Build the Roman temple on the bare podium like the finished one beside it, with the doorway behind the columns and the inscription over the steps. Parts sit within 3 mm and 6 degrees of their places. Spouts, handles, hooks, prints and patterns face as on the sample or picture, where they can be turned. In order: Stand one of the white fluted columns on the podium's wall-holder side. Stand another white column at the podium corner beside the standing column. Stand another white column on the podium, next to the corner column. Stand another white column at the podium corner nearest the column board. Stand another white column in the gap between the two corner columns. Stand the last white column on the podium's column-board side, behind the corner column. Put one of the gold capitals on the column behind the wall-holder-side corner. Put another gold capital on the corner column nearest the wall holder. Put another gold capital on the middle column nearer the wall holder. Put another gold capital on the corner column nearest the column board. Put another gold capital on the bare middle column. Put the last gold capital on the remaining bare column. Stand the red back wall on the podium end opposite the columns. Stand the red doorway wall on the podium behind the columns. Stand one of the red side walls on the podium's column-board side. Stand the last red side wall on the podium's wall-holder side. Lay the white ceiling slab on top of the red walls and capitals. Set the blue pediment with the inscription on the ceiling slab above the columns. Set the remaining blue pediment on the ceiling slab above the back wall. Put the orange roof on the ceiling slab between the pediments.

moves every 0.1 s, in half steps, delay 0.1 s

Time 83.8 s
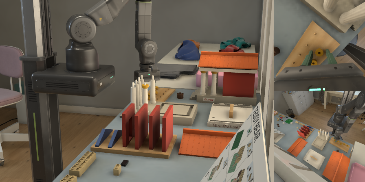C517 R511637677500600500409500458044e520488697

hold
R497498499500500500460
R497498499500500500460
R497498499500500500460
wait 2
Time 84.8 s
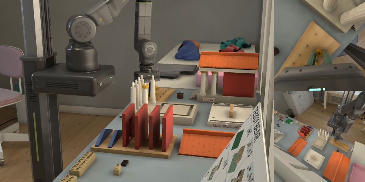C517 R511638677500600500409500458025e521489697

hold
hold
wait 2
R499486498
R499470498
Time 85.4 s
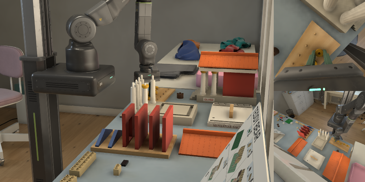C517 R511637677500600500409500458025e521489697

R497448499
R497432499
R499420494
R499418483500498500500
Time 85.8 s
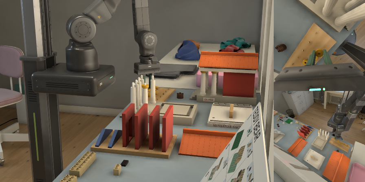C517 R511625676500600500409500458025e512478694

R503424462
R507430440500496500500
R508432427500494500500
R504432424
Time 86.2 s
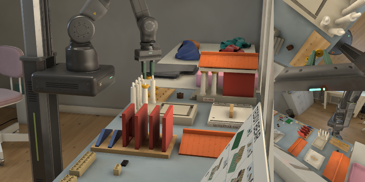C517 R512609667500600501410500456025e494463682

R500442428498496501500
R497454432498494501500
R491466423500494500500
R482474412499494498500
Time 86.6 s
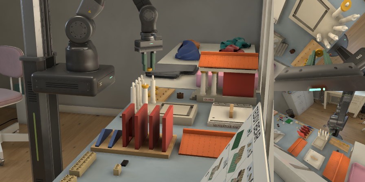C517 R512598652500600501412500452025e480455670

R472478403497494499500
R465480404498492501500
R458480407498492501500
R454482413498494501500
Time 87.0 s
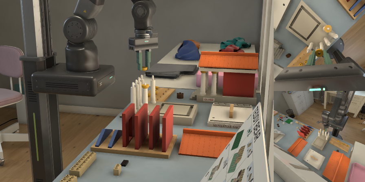C517 R506593632501600501415501448025e473453661

R458486427498494501500
R466496445
R477518466498498501500
R488538481
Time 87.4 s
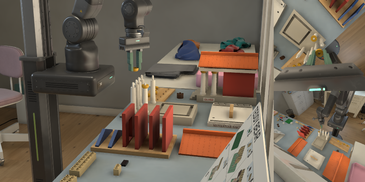C517 R498591617500600501417501445025e468452654

R495540493
R498530501
R499516503
hold
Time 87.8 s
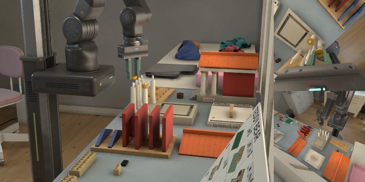C517 R497599616500600500417500445025e475455648

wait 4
R501500502
hold
R499500503
hold
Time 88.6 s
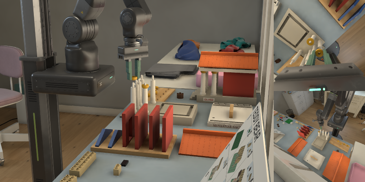C517 R497599616500600500417500445025e476456648

hold
hold
R498504501
R496508502
R496510502
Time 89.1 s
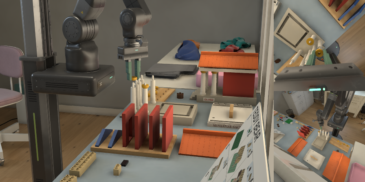C517 R497600616500600500417500445025e476456648

R498510501
R498510501
R498512501
R498512501
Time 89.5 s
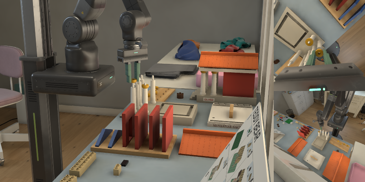C517 R496602616500600500417500445025e478457646

R501510502
R499510503
R498512501
R498512501
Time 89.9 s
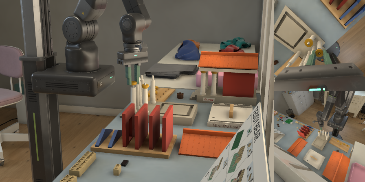C517 R496605616500600500417500445025e481459645

R500510500
R499510503
hold
hold
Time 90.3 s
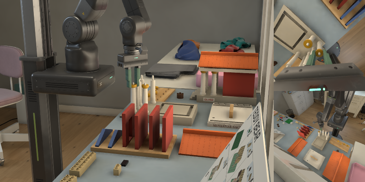C517 R496607616500600500417500445025e484460643

hold
R498500501
hold
hold
hold
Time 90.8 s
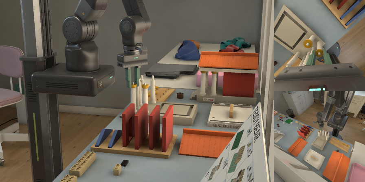C517 R496607616500600500417500445025e483460643

hold
hold
hold
hold
R500500500500500500514
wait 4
R499498503
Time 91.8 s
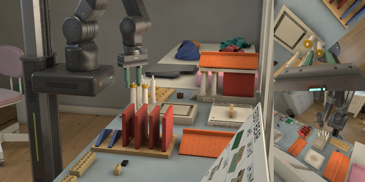C517 R496607616500600500417500445039e484460643

hold
hold
R498498501
R498488501
R498474501
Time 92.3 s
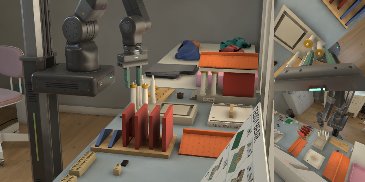C517 R496606616500600500417500445039e483460643

R501456502
R502444504
R507450510500502500500
R515468520500504500504
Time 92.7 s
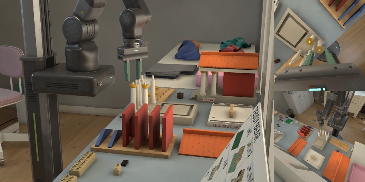C517 R496598616500600500417500445039e475455649

R531488537500510500500
R545502555500514500505
R551510574500518500500
R553512588500522500500
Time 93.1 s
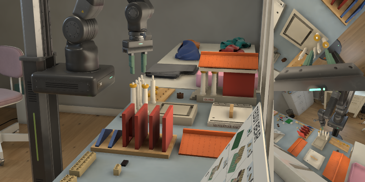C517 R503594623500600500413500450044e473454655

R548512597502524499500
R541514600502524499500
R532522600502524499500
R526532600502524499500
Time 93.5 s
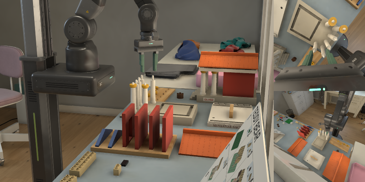C517 R513597643500600500406500466044e480455665

R513544597502524499500
R503554594502522499500
R494558592502520499500
R487558592502520499500
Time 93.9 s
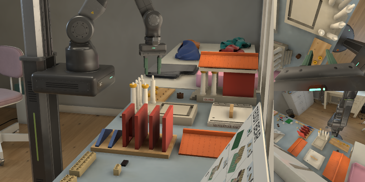C517 R517606664500600500402500482044e490460677

R482558590500518500500
R479558583500518500500
R481560563502514499500
R487562540502508499500
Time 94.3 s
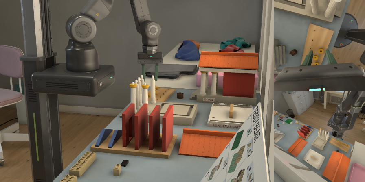C517 R514619683499600499400499496044e500469695

R493552518
R496534506
R497516499
hold
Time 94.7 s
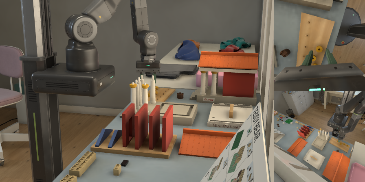C517 R512629689500600500400500500044e509480705

hold
hold
hold
hold
R497500497
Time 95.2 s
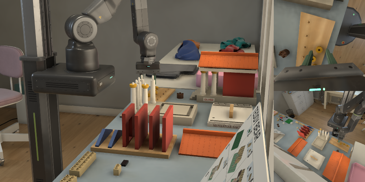C517 R512630689500600500400500499044e509480705

hold
hold
hold
R500506500500502500500
R500516500
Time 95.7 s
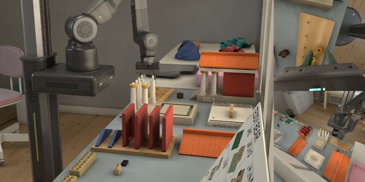C517 R512630688500600500400500500044e510480705

R500524500
R501528502502500499500
R500526500
R500518500
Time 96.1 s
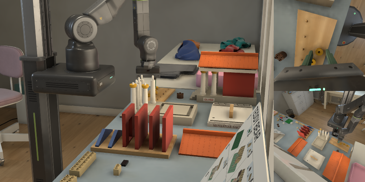C517 R512636689500600500400500500044e514486707

R497508499
hold
hold
R499498498500500500460
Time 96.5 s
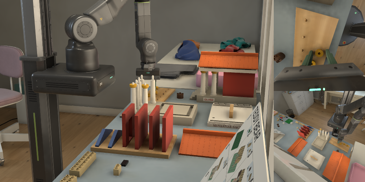C517 R512637689500600500400500500044e516488708

R499498498500500500460
R497500499500500500460
R497500499
hold
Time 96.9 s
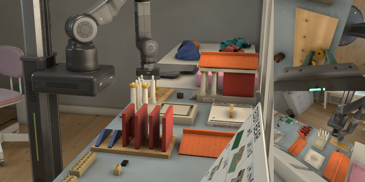C517 R512637689500600500400500500044e516488708

hold
hold
R499498498500500500468
hold
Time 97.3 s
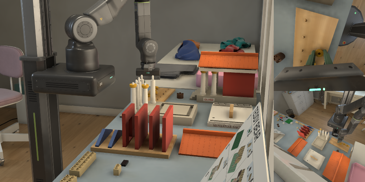C517 R512637689500600500400500500026e516488708

hold
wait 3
R497486499
R499470498
R500452496
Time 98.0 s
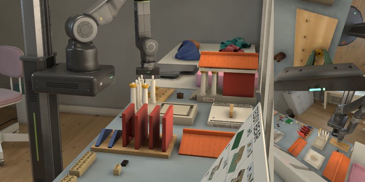C517 R512636689499600500400499501026e515487708

R502440488
R508438468
R516440445
R520440426500498500500
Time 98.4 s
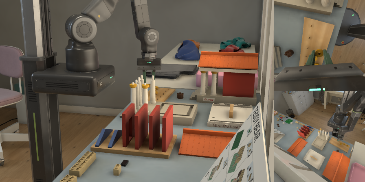C517 R514623684500600500400500500026e506475700

R519436418
R511432415499498498500
R502432414499498498500
R498432414497496499500
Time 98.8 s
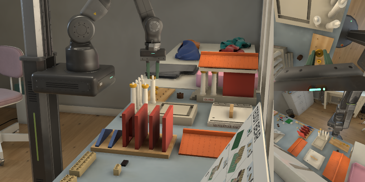C517 R517609667500600501400500499026e496463681

R495434413498496501500
R481444410
R467456408498498501500
R452466409498496501500
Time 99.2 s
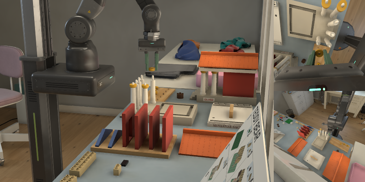C517 R515597648500600501400500497026e481455668

R443472413
R442480427498498501500
R449490441498498501500
R462514462
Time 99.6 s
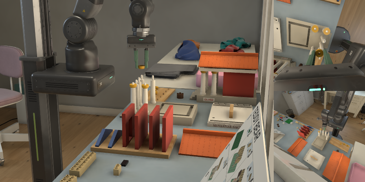C517 R503591631501600501400501495026e470452661

R477534477498498501500
R490540491
R497532497
R498516501
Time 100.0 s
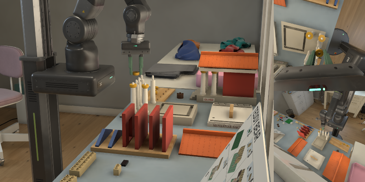C517 R499598627500600500400500494026e474454655

hold
R499500503
hold
hold
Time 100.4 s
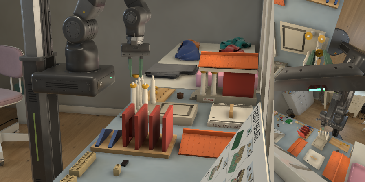C517 R499599627500600500400500494026e476455654

R500504500
R502508499
R502510499
R500512500
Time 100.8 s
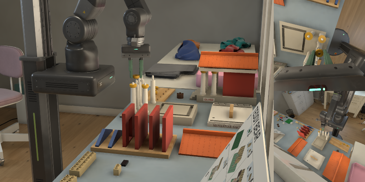C517 R499600626500600500400500494026e478455654

R498512501
R498510501
R499510503
R499512503
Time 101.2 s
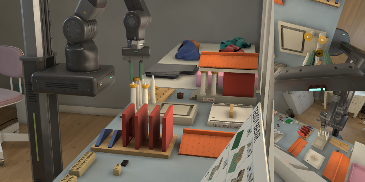C517 R499603626500600500400500494026e481457652

R500512500
R500510500
R500510500
R498512501
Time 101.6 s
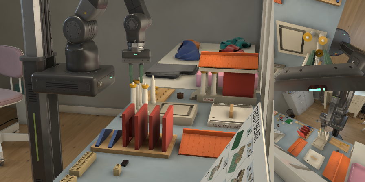C517 R499605626500600500400500494026e484458651

R498510501
hold
hold
R498500501
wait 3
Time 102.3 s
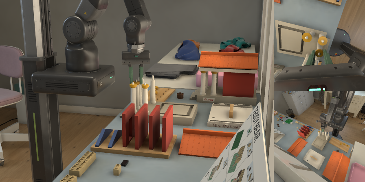C517 R499607626500600500400500494026e485459650

hold
hold
hold
hold
R498500501500500500512
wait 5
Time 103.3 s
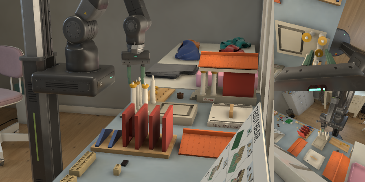C517 R499607626500600500400500494038e486459650

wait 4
R501498502
hold
R499500503
hold
hold
R500486500
